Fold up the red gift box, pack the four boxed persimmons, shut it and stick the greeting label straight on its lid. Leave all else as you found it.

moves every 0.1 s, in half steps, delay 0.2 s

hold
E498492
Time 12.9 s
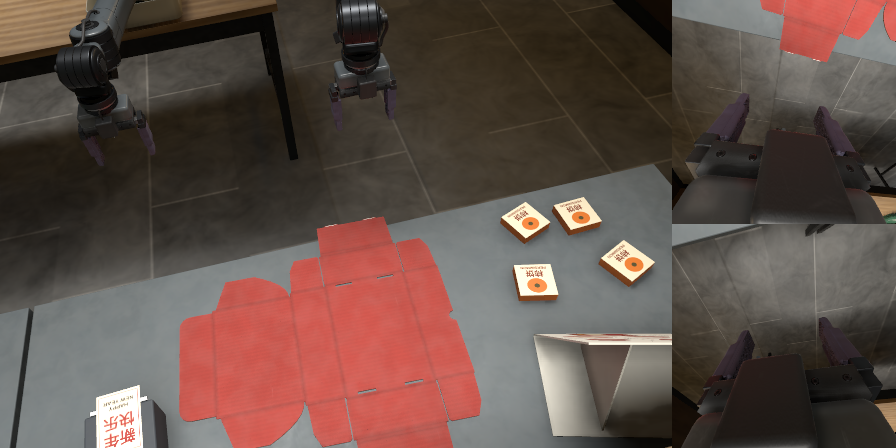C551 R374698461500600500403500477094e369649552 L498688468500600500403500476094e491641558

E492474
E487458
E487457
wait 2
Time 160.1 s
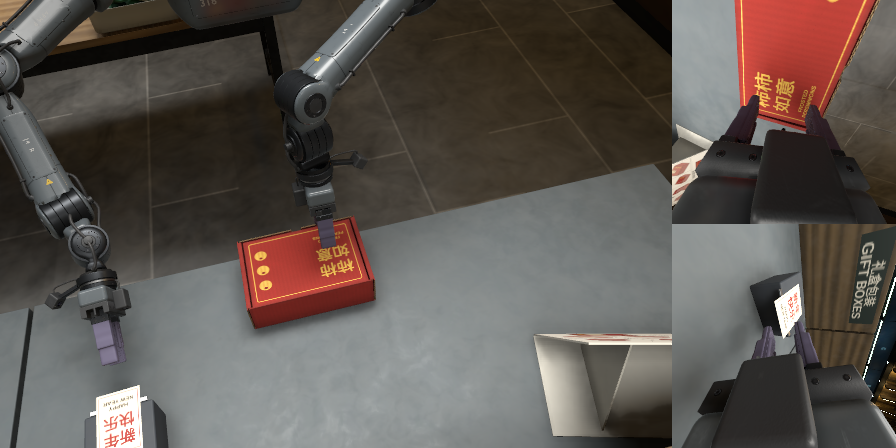C551 R383728358526544414513410458030e327649466 L478720422505597478478522595067e520627488

Re500494498 L541496456494500499500
R500500500 L527498472496500499500
hold
L502502499
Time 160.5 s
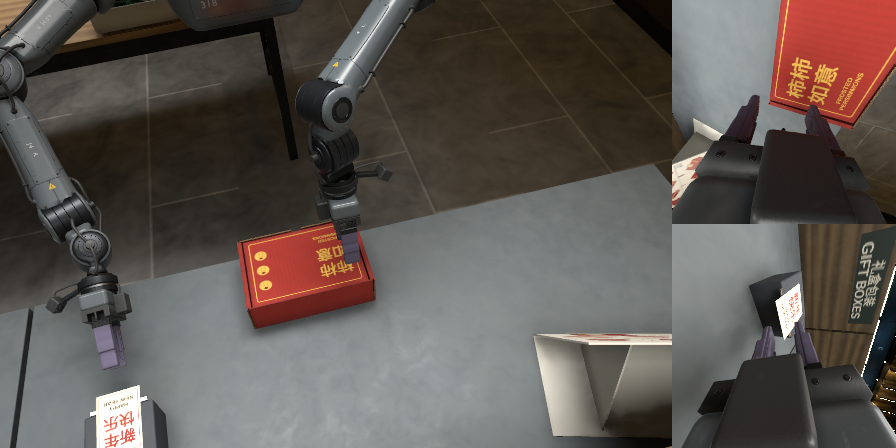C551 R383728358526543413512410459030e328650466 L489719411506596474478527594067e520626488

hold
L500500500
R506510475500502500500
R512524441500506500500
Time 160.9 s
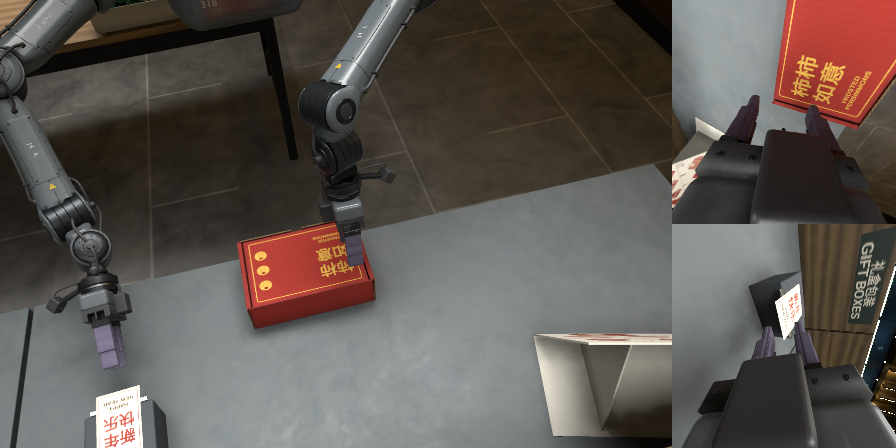C551 R383728358526543414512410459030e329650465 L489719410506596473478527594067e520627488

R515526438
R512518460500502500470
R503510480
hold
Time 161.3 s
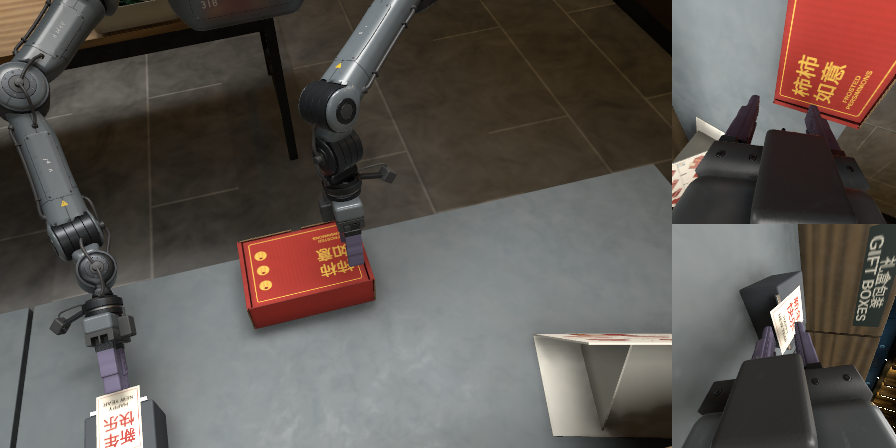C551 R386732347524543413511409459030e339656462 L490719410506596473478528594067e520627488

R500500498
hold
hold
hold
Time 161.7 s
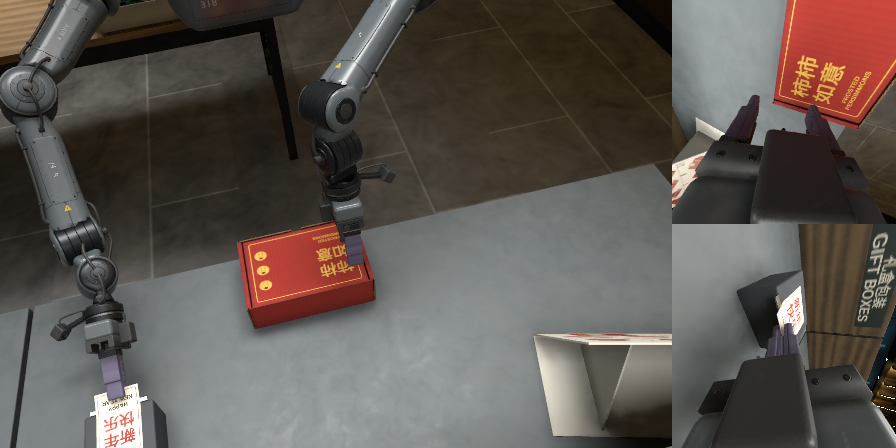C551 R386732345524542412511409460001e342658461 L489719410506596473478528594067e520627488

R500490502
R501464504
R504428507e467446502
R511410515e462434503
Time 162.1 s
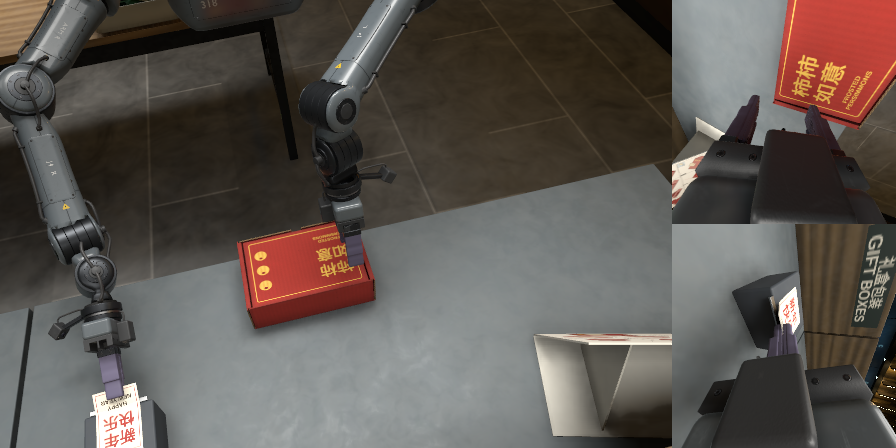C551 R386730345524542413511409460000e341657461 L489719410506596473478528594067e521627488

R533422533
R555450554500500500500
R570478570
R575494575e500490498
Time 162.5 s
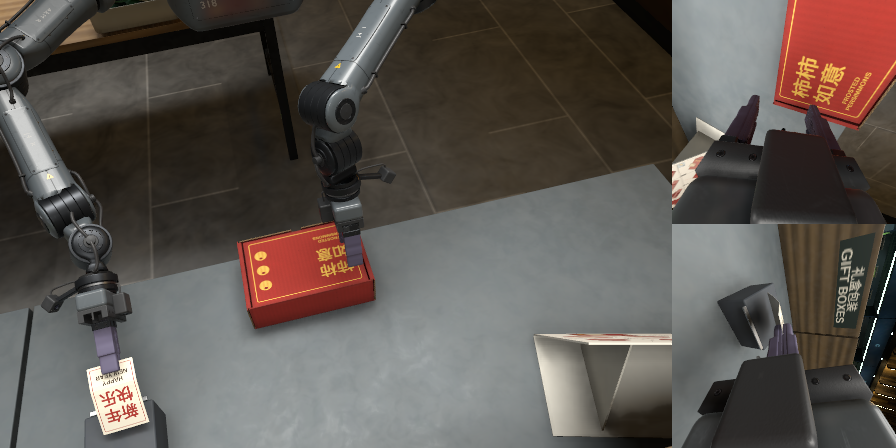C551 R391713351524542413511409459000e333645462 L489719410506596473478528594067e521627488

R575502575
R575502573
R575504575500502500500
R575504575e526502488
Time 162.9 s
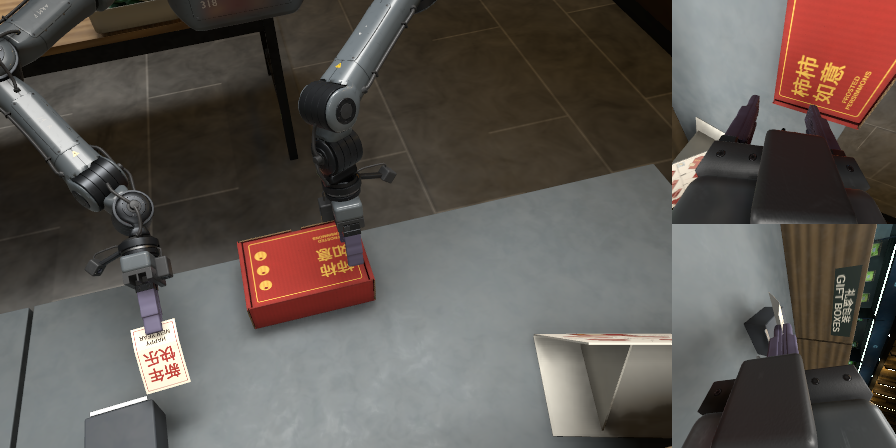C551 R407712368524542413511409459000e332642463 L489719410506596473478528594067e521627488

R575504575
R575502573
R575504575500502500500
R575504575
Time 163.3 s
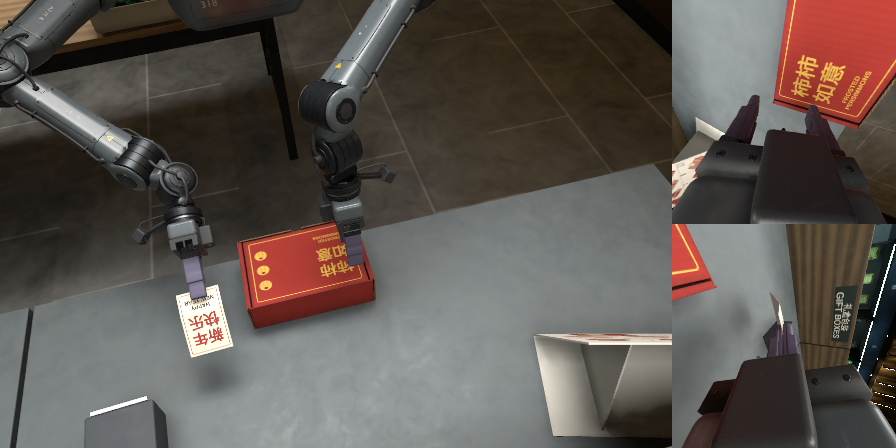C551 R423712385523542412511409459000e337643460 L489719410506596473478528594067e520627488

R575502575e546524486
R575502573
R575502573
R573504573500502500500
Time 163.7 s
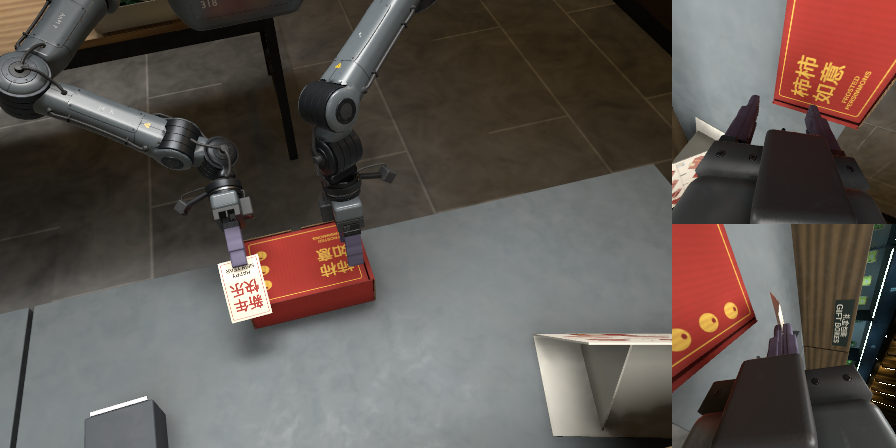C551 R440713402522542412510409459000e346649458 L489719410506596473478527594067e520627488

R563502564
R550502551
R528502527
R508500508
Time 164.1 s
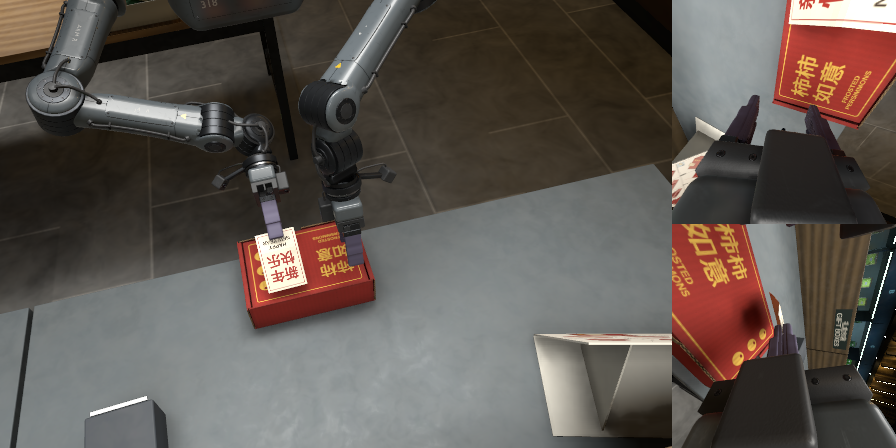C551 R455714417522542412510409459000e357659457 L489719410506596473478527594067e520627488

R500498500
hold
R500504500 L496500499500500500460
R500516500 L475506492500500500460
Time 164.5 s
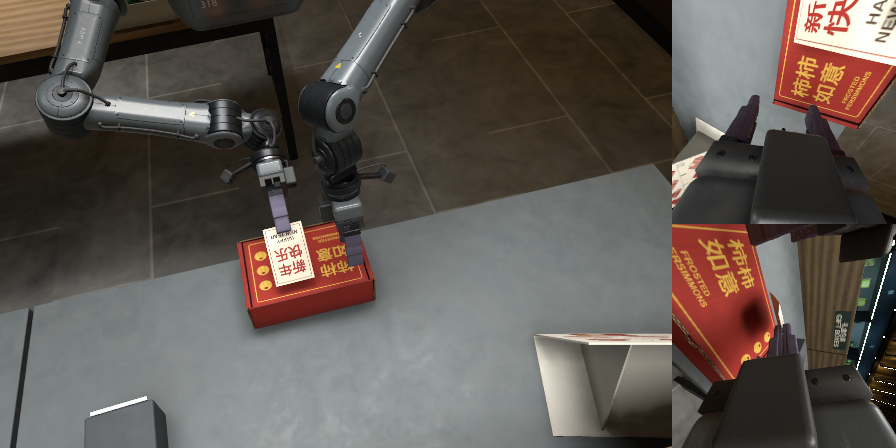C551 R457713419521542412510409459000e360662458 L489719410506596473478528594067e520627488

R498526500 L452512486500500500460
R498526500 L440514484500500500460
R500522502 L442512484500498500460
R500520510 L444514485500498498464
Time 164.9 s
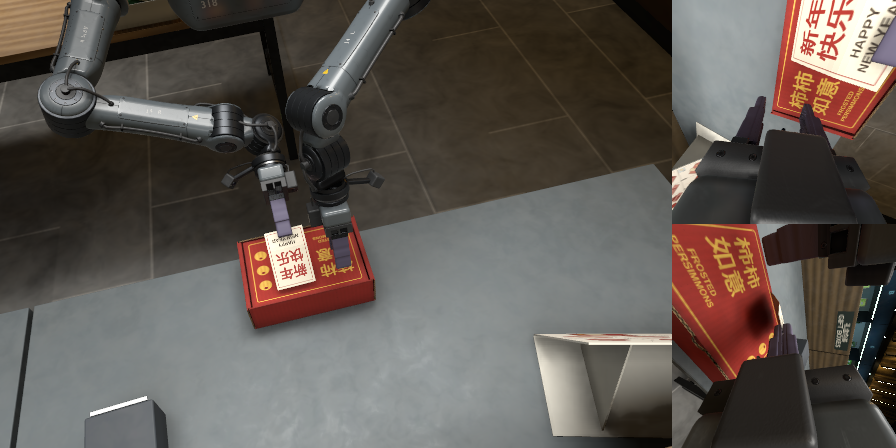C551 R457717419521542412510409459000e362660457 L482720408506596473478527594043e516628487

R496524516 L444514485
R494526517 L445516489
R496526516 L450516492
R499528514 L459514492
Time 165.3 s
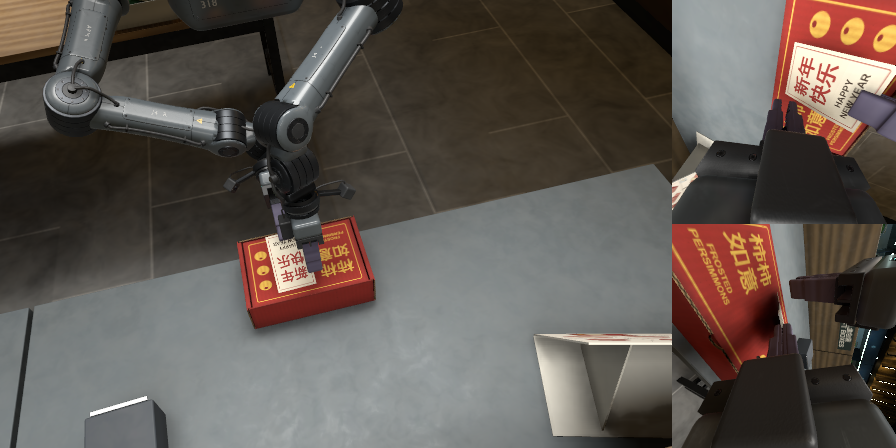C551 R456722421522542412510409459000e364659456 L470724405507596474478527594002e502632483

R497530514 L466514494
R496526509 L480524497
R499520506 L494534501
R501512504 L500534500
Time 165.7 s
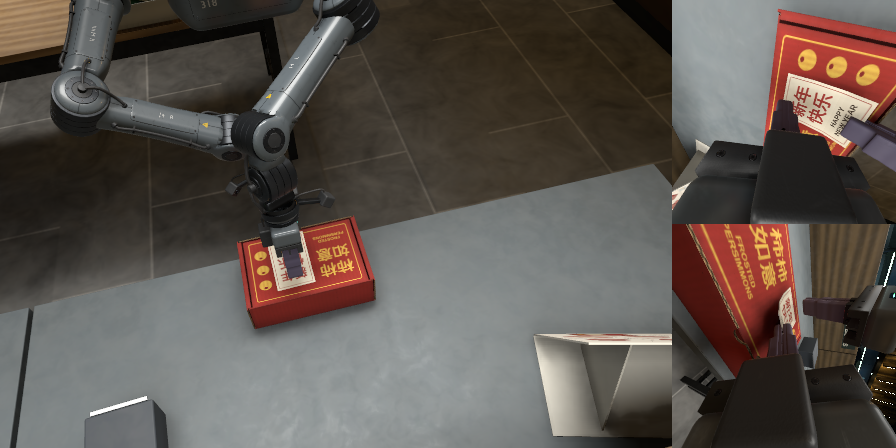C551 R456729424522542412510409459000e368659456 L461727403507596474478527594000e492636482

R501504502500500500513 L500528498
L500516500
hold
R500500502 L500508500
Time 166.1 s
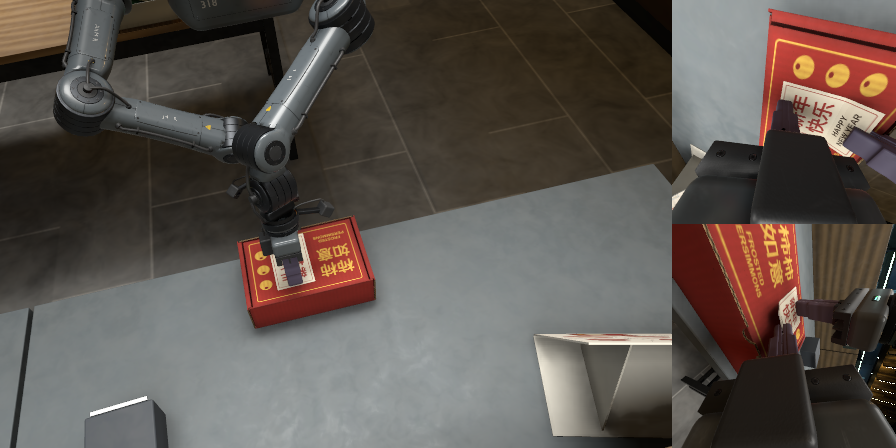C551 R456731425521542412510409459000e369659456 L461733403507596474478527594000e489641482

hold
R500498502
R500494500
R500492502
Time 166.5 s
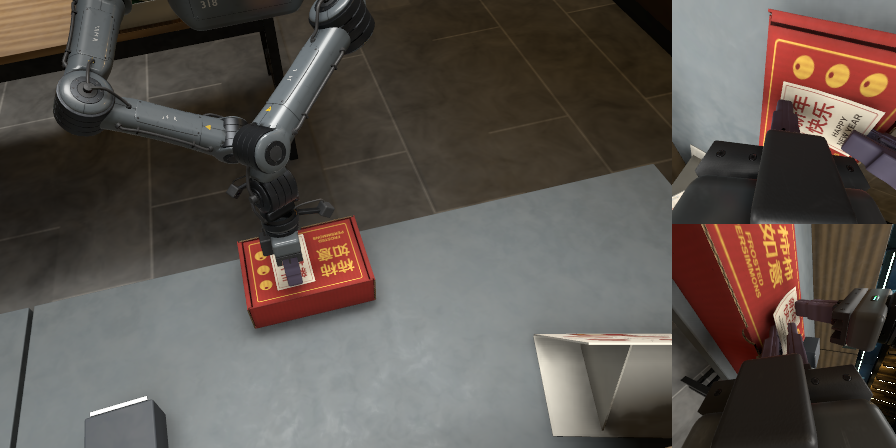C551 R456731425521542412510409459013e369659456 L461733403507596474478527594000e489641482

R499492506 L500506502
R492488523 L499496504
R484482539 L497486512
R461474544 L492488535e533470500
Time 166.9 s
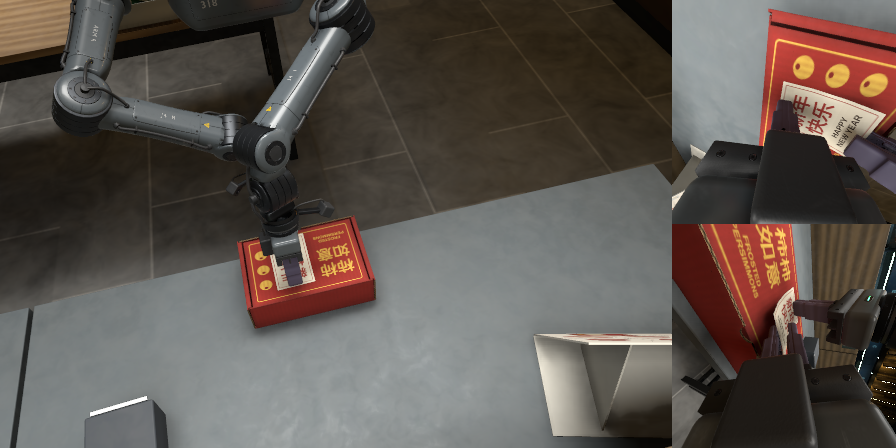C551 R456729426522542412510409459013e368659456 L461733403507596473478527594000e490641482

R438468535 L489498553e547476503
R420468518 L490512541e531496501
R411468503 L493520519
R410462483 L497514503
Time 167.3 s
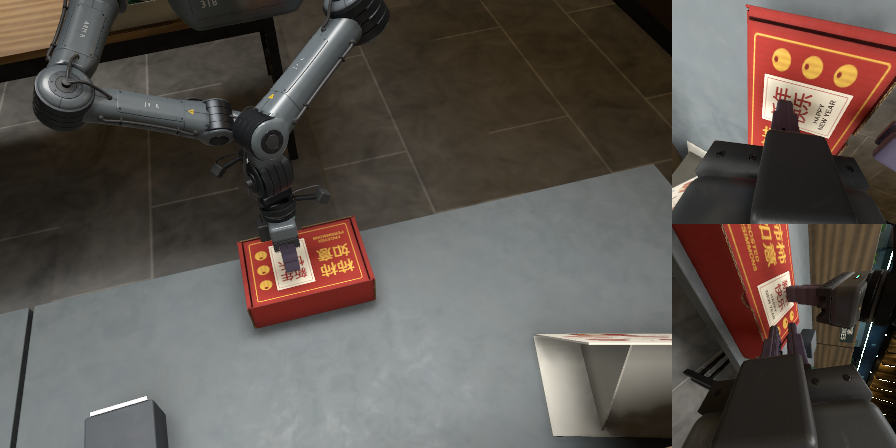C551 R445723434522542412510409459013e362655456 L459732411507596473478528593000e496637482

R419458468
R450474476
Re487482503 L500508502
L500508502
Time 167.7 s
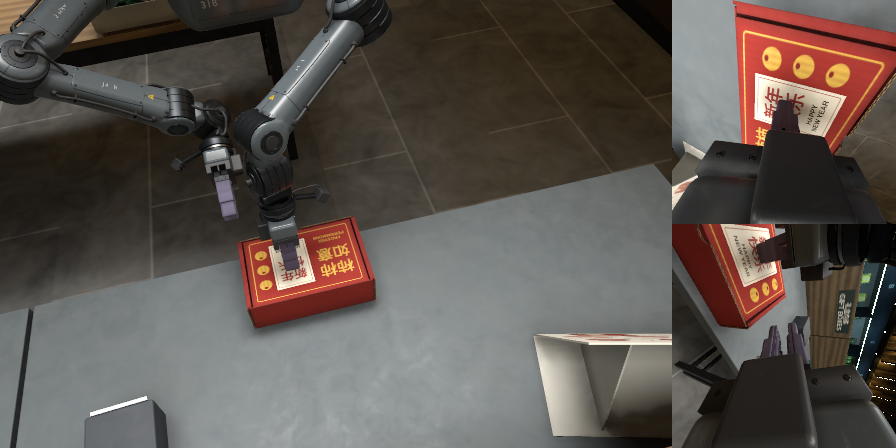C551 R427714430522542412510409459013e347639456 L459733412507596473478528593000e497637483

Re502496500
Re508496500
Re513496497
Re515498495
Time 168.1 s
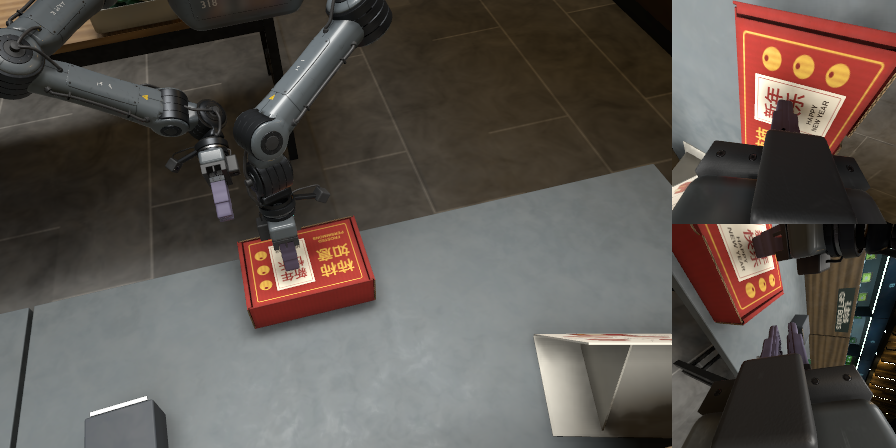C551 R427714430522542412510409459013e346636457 L459733412507596473478528593000e497637483

R496500501e515500495
Re518500494
Re522502495
R493496496500500500537e509502498 L500506502
